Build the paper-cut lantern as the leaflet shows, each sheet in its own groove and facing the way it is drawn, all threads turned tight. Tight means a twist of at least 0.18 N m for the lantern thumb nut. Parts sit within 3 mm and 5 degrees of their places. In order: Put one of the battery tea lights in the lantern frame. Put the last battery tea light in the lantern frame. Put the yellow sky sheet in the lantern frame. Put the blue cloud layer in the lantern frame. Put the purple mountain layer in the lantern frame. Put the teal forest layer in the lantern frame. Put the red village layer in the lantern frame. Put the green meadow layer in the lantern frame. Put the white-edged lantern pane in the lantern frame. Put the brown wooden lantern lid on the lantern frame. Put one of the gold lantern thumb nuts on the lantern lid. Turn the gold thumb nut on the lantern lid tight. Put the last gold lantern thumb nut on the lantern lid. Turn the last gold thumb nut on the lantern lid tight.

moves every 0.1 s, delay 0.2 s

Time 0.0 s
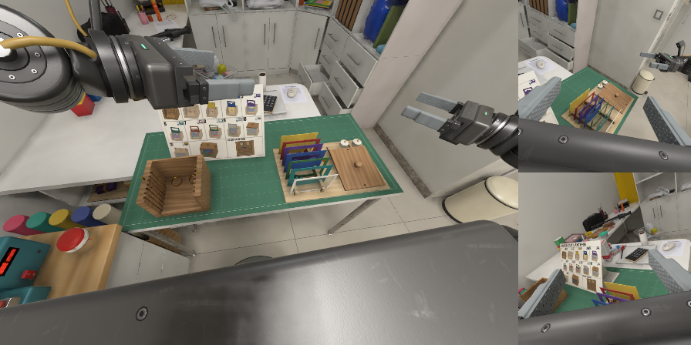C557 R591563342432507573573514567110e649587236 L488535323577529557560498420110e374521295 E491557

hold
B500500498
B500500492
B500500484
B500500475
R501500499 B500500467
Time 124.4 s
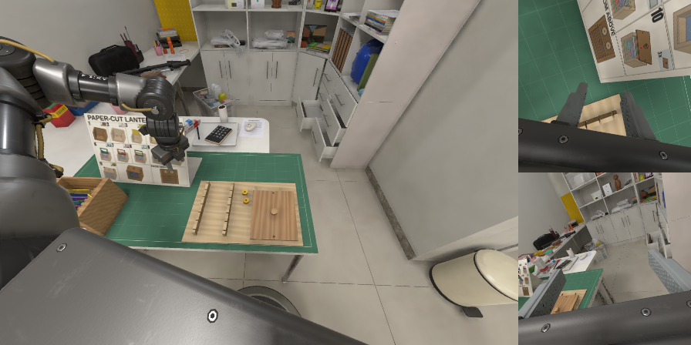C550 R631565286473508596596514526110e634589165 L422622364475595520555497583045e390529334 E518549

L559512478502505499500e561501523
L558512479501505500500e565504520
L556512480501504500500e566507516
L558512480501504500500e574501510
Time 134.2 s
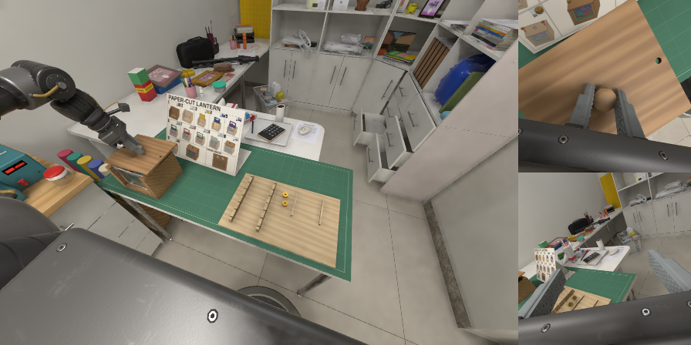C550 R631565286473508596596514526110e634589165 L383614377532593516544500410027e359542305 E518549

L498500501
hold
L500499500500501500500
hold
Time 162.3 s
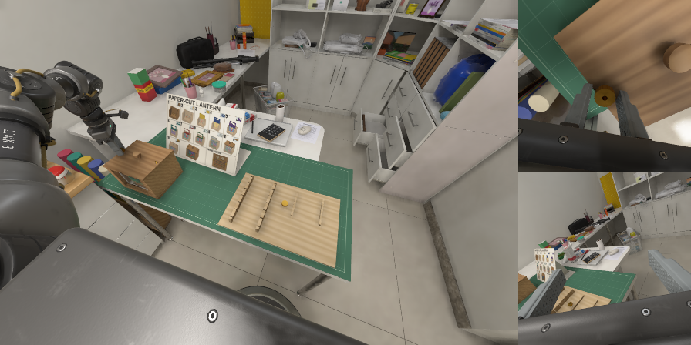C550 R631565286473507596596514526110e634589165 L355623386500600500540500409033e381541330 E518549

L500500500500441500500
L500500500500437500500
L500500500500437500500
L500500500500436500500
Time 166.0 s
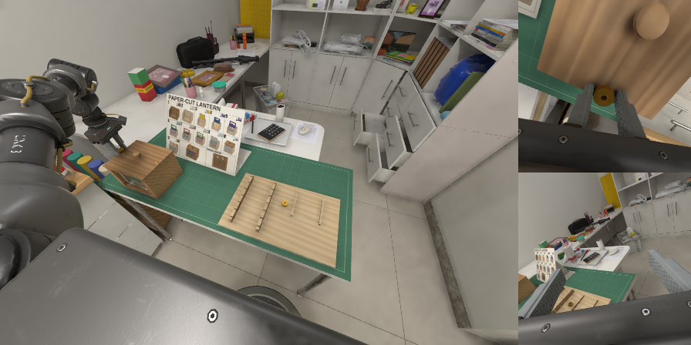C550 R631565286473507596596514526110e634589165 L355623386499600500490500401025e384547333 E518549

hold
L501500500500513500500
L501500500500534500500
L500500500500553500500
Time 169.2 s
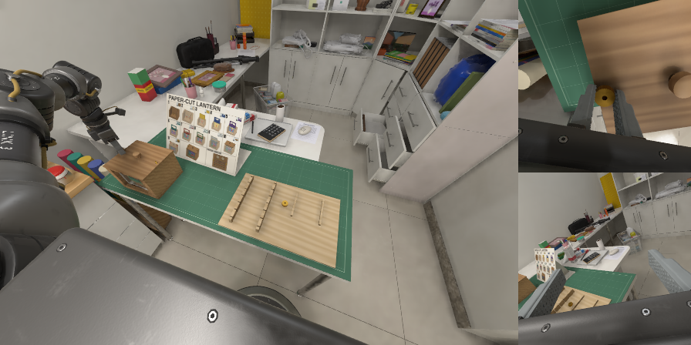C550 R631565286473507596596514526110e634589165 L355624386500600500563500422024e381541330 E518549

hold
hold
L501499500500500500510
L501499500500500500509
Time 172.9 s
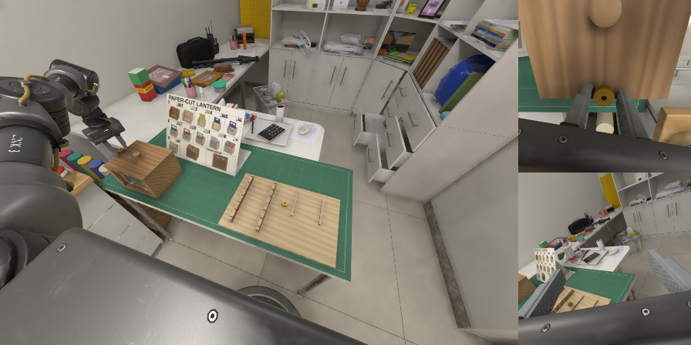C550 R631565286473507596596514526110e634589165 L355623386499600500454500411033e384546333 E518549

L500500500
hold
hold
L500500500500500500467
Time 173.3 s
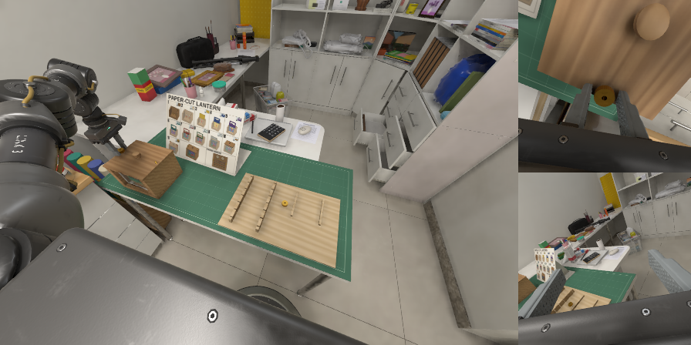C550 R631565286473508596596514526110e634589165 L355623386499600500490500401033e385547333 E518549

hold
hold
hold
L500500500500512500500
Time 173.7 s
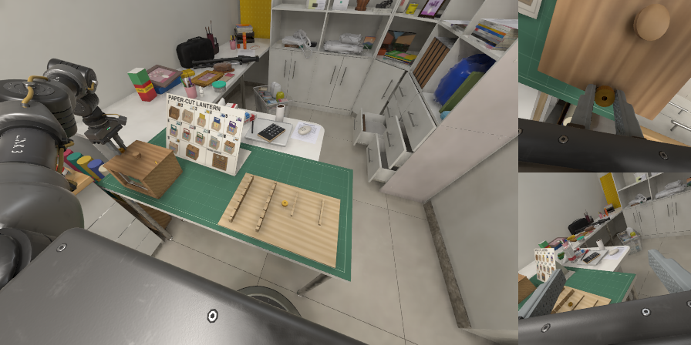C550 R631565286473507596596514526110e634589165 L355623386500600500489500401025e385547333 E518549

L500500500500534500500
L500500500500554500500
L500500500500562500500e494490493
L500500500500563500500
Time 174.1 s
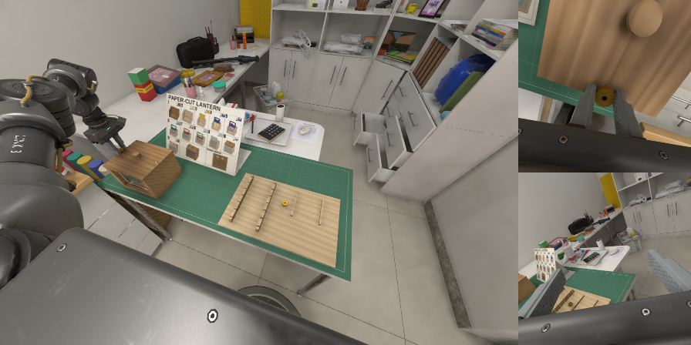C550 R631565286473507596596514526110e634589165 L355623386500600500474500404024e384547333 E518549

L500500500500563500500
L500500500499564500500
L500500500499563500500
L500500500500564500500e500497499
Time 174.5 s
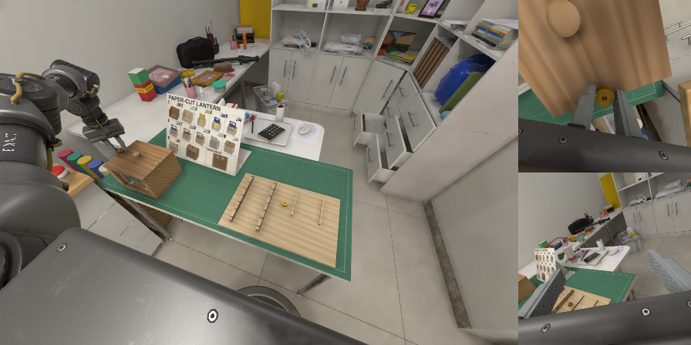C550 R631565286473507596596514526110e634589165 L355624386500600500412500453024e382543331 E518549

L500500500500563500500
L500500500500563500500e501500500
L500500500500563500500
L501499500500564500500e500501500
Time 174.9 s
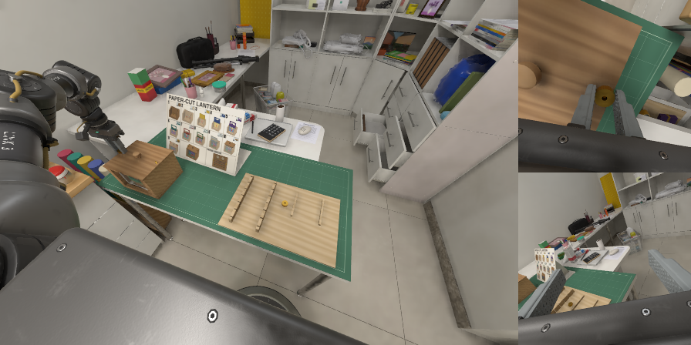C550 R631565286473507596596514526110e634589165 L355624386500600500406500533024e381542330 E518549

L501499500500564500500
L501499500500563500500e501502501
L501499500500563500500
L501499500500564500500e500502501
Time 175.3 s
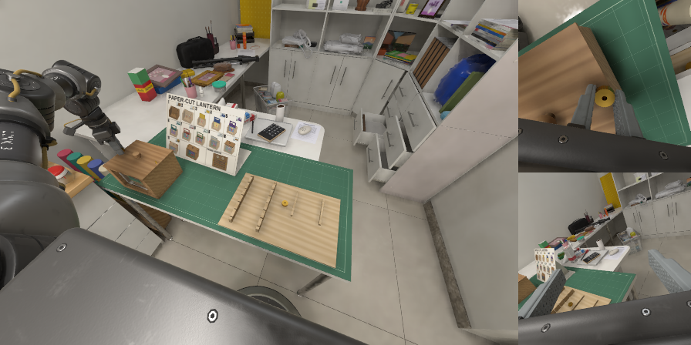C550 R631565286473508596596514526110e634589165 L355623386500600500451500587024e381541330 E518549

L501499500500564500500
L501499499500564500500e501501500
L501499499500563500500
L501499499500563500500e501501500
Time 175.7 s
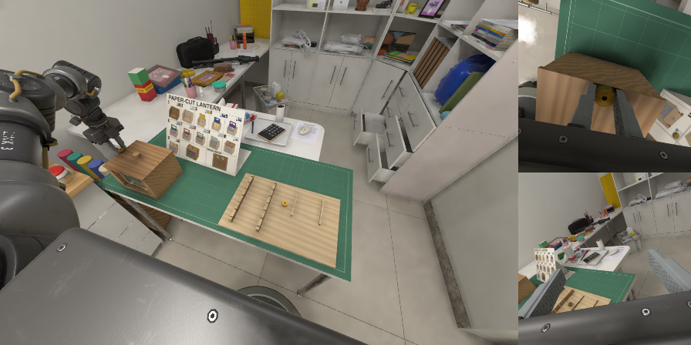C550 R631565286473508596596514526110e634589165 L355624386500600500540500592024e381542330 E518549

L501499499500563500500
L501499499500563500500e501503501
L501499499500564500500
L500499499500563500500e501502501
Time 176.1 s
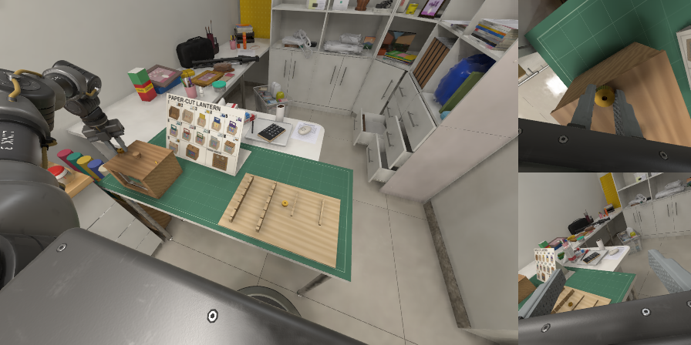C550 R631565286473508596596514526110e635589165 L355624386500600500590500543024e381541330 E518549

L500499499500563500500
L500499499500564500500e500500500
L500499499500564500500e500500500
L500499499500552500500
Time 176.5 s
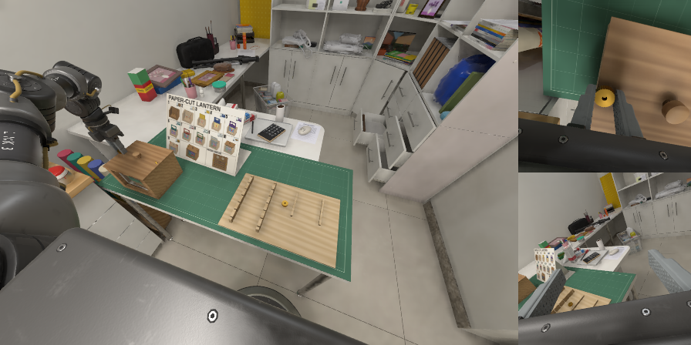C550 R631565286473508596596514526110e634589165 L355624386500600500589500454024e381542330 E518549

L500499499500529500500
hold
hold
hold
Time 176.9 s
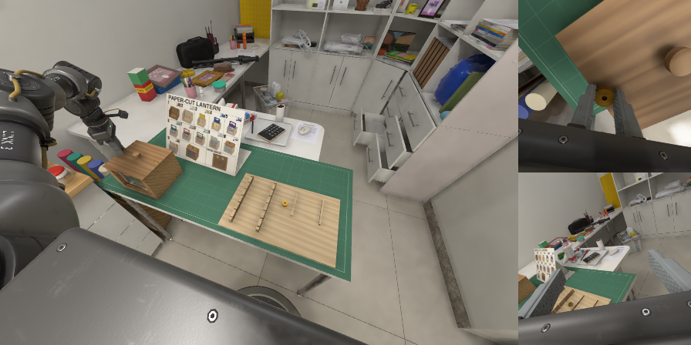C550 R631565286473508596596514526110e634589165 L355624386500600500542500409024e381541330 E518549

L500499499500500501510
L500499499500500500509
hold
L500499500500500500500
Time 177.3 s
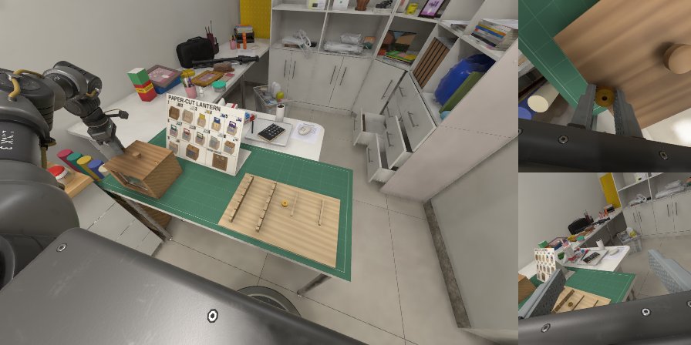C550 R631565286473508596596514526110e634589165 L355624386500600500541500409031e381541330 E518549

L500500501500488500500
L500500501500467500500
L500500500500448500500
L500500500500440500500
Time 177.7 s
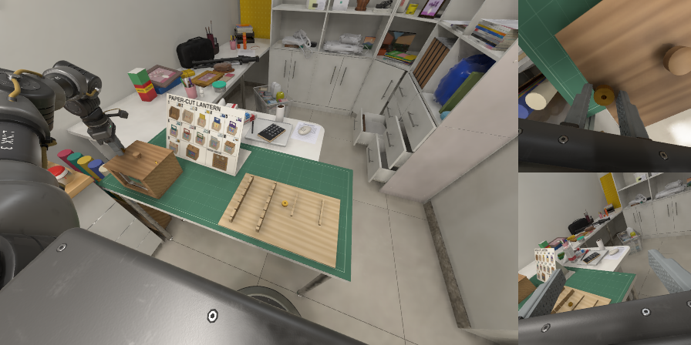C550 R631565286473507596596514526110e634589165 L355624386500600500544500410033e381541330 E518549

L500500500500438500500
L500501500500438500500
L500501500500438500500e503504501
L500500500500438500500
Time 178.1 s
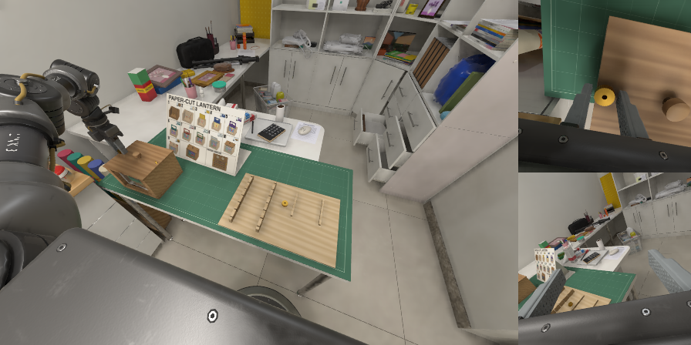C550 R631565286473507596596514526110e634589165 L355624386500600500595500470033e383545332 E518549

L500499500500438500500e499498499
L500500499500437500500
L500500500500438500500e499499499
L500500499500437500500e500501499
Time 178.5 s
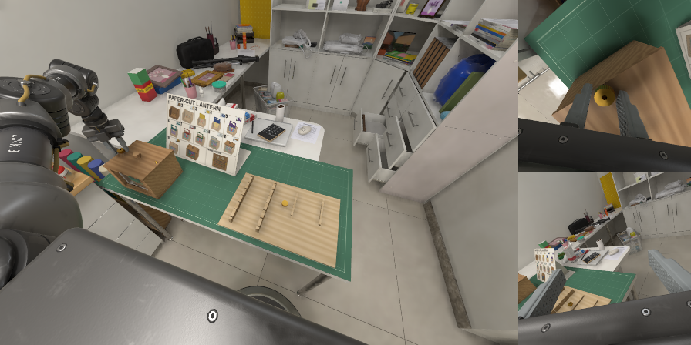C550 R631565286473507596596514526110e634589165 L355623386500600500588500548033e383546332 E518549

L500500500500438500500e499499499
L500500500500438500500e500500500
L500500500500438500500e499499500
L500500500500437500500e500500500
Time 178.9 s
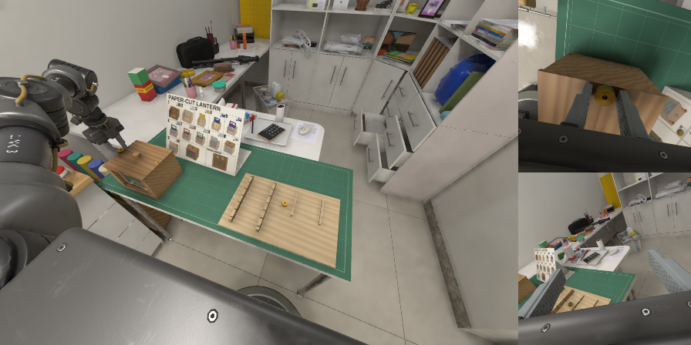C550 R631565286473507596596514526110e634589165 L355624386500600500526500597033e383546332 E518549

L500500500500437500500e500500500
L500500499500437500500e501501500
L500500500500439500500e499499500
L500500500500438500500e500499500
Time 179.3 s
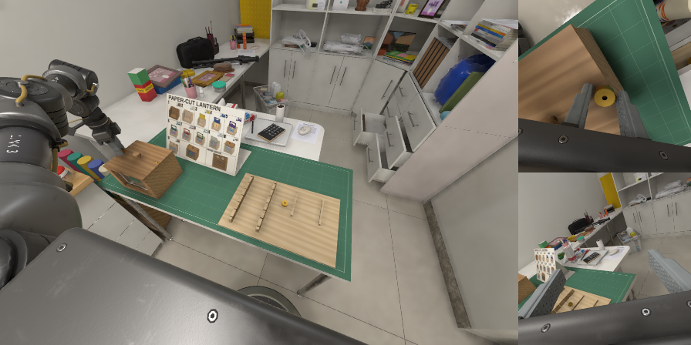C550 R631565286473507596596514526110e634589165 L355624386500600500448500585033e383546332 E518549

L500501500500438500500
L501499500500438500500e501500501
L500500499500438500500e500500500
L500500500500437500500e499497500
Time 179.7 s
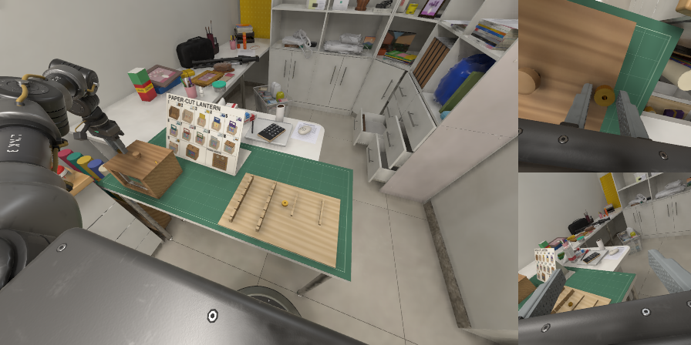C550 R631565286473508596596515526110e634589165 L355623386499600500402499522033e383546332 E518549

L500500499500438500500
L500500500500438500500e500500501
L500500500501450500500
L500500500501471500500
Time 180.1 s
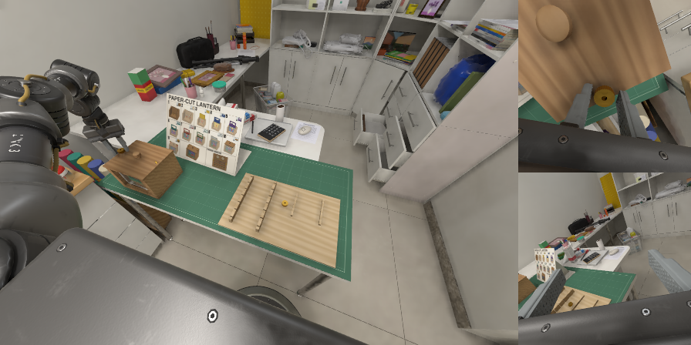C550 R631565286473507596596514526110e634589165 L355624386499600500417499445033e384546332 E518549

hold
hold
hold
L500500500500500500467
